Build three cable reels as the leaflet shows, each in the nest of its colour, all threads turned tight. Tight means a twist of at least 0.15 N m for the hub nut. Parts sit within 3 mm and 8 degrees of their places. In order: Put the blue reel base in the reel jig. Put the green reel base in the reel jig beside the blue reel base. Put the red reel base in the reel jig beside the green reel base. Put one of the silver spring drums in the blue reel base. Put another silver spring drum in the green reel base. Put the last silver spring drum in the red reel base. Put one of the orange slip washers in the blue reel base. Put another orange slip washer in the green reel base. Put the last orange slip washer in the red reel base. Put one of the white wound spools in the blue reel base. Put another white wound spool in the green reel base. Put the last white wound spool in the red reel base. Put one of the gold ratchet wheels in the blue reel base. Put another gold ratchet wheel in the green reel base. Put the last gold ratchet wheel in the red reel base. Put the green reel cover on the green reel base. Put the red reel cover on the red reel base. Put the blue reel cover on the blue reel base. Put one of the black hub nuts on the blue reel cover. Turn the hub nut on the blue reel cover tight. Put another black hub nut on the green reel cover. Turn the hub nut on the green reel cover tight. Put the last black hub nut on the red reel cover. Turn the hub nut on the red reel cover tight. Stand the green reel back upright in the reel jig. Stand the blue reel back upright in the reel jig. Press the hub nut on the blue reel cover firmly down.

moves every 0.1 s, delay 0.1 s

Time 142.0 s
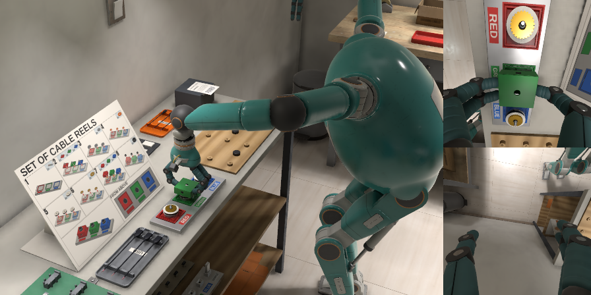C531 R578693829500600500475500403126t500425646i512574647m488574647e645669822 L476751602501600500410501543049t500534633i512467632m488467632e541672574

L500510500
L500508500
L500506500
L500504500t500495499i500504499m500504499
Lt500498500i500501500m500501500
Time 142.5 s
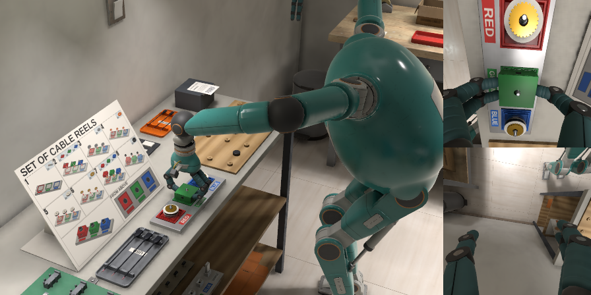C531 R578693829500600500475500403126t500425646i512574647m488574647e645669822 L476755602501600500410501544049t500534633i512467632m488467632e540673574

L500501500t500501501i500499501m500499501
Lt500502503i500498504m500498504
Lt500502504i500496505m500496505
Lt500503505i500497505m500497505
Lt500502503
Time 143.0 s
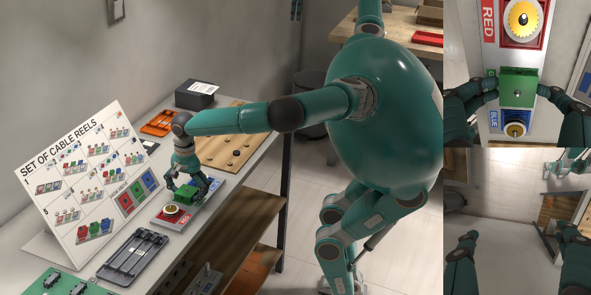C531 R578693829500600500475500403126t500425646i512574647m488574647e645669822 L476756602501600500410501544058t500538639i512463638m488463638e540674574

Lt500500499
hold
Lt500500499
Lt500501500
Lt500501500
hold
L500498501t500501500i500499500m500499500
L502492505500502500500i500499501
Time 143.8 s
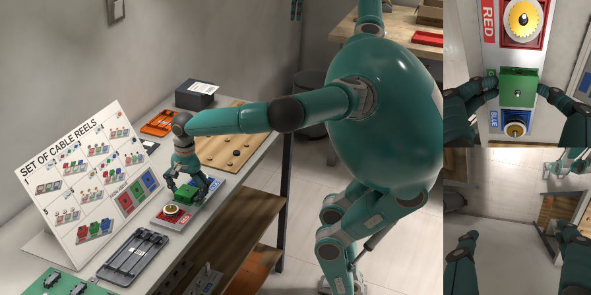C531 R578693829500600500475500403126t500425646i512574647m488574647e645669822 L476755602501600500410501543059t500538637i512463638m488463638e540673574

L505486511500505500500
L511486526500509500500
L516490540500514500500e497493505
L520495549500517500500e493492509
L521498552501518500500e490493512
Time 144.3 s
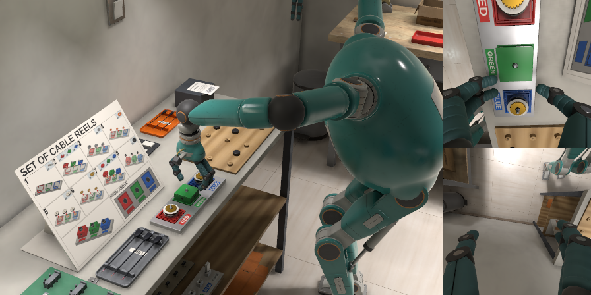C531 R578693829499600500475500403126t500425646i512574647m488574647e645669822 L482750618501600500420501561060t500539637i512462639m488462638e539670576

L521500552501519500500
L521500551500519500500
L522500551500518500500
L522500552501518500500
L521500552501518499500e480494529
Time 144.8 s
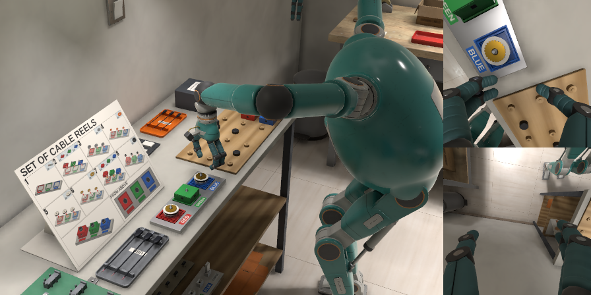C531 R578693829500600500475500403126t500425646i512574647m488574647e645669822 L494750646500600500446500584060t500539637i512462639m488462638e530668586

L521501552500518499500
L522500552500519500500
L522500551501519500500
L521500551501518500500e483496542
L521500552500518500500
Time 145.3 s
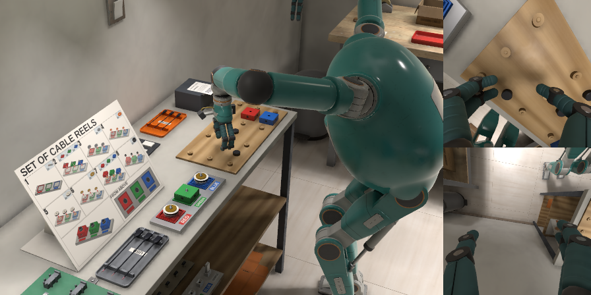C531 R578693829500600500475500403126t500425646i512574647m488574647e645669822 L504750672500600500475500597060t500539637i512462639m488462638e519666606

L521500552500518500500
L522500551501518500500
L522500551501518500500e493500549
L521500551501518500500
L521500552500519500500
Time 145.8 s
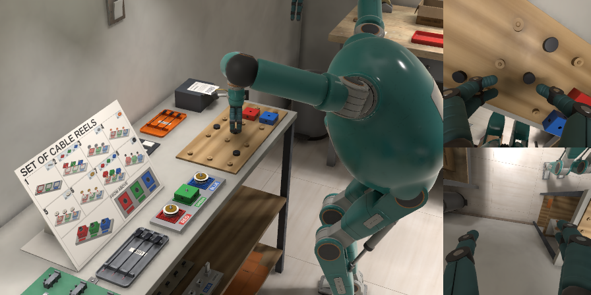C531 R578693829500600500475500403126t500425646i512574647m488574647e645669822 L516750703500600500512500599060t500539637i512462639m488462638e514666633

L521500551500519500500
L520501548501517500500
L518502543501515500500
L514503533501512500500e507504532
L509504521500508500500
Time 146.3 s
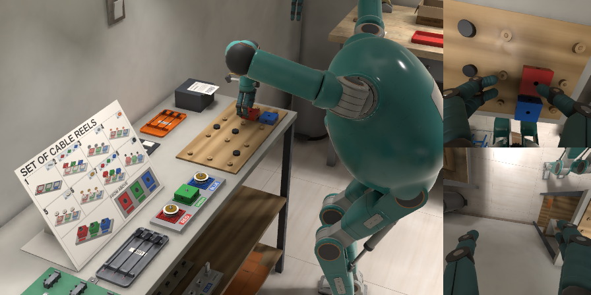C531 R578693829500600500475500403126t500425646i512574647m488574647e645669822 L526750727500600500541500591060t500539637i512462639m488462638e516670657

L504503510
hold
hold
hold
L499506500
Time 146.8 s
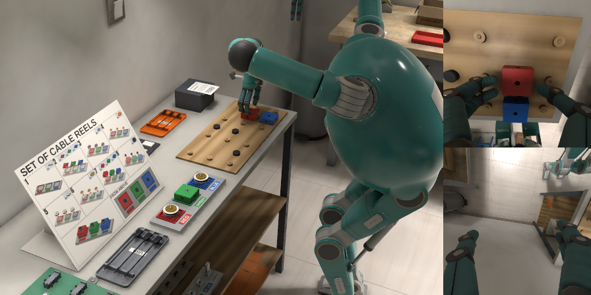C531 R578693829500600500475500403126t500425646i512574647m488574647e645669822 L527751729500600500544500590060t500539637i512462639m488462638e517671659

L499512501
L500514501
L500512500t500498498i500504494m500505494
L500507500t500495493i500505493m500505493
L500503500i500505493m500505493
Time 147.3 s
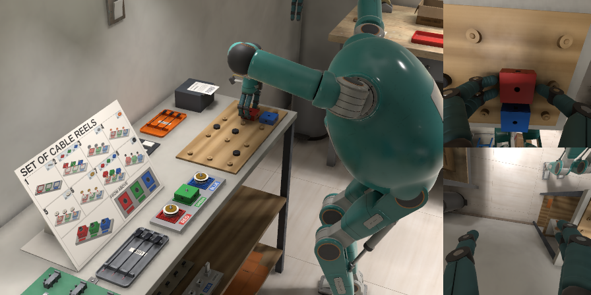C531 R578693829500600500475500403126t500425646i512574647m488574647e645669822 L527757730500600500544500590054t500537635i512466634m488466634e516674660

Li500505496m500505497
Lt500500503i500501501m500501501
Lt500499505i500502501m500502501
Lt500495504i500503501m500503500
Lt500493501i500504499m500505499
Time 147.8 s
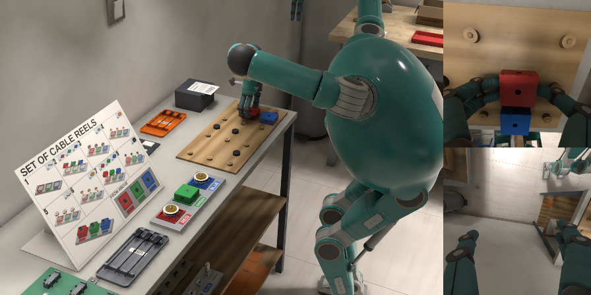C531 R578693829500600500475500403126t500425646i512574647m488574647e645669822 L527757730500600500544500590051t500536636i512468633m488468632e516674660

Lt500493498i500505497m500506497
L500499500500499500500t500492495
L500491499
L498482495500499500500
L493475484500495500500
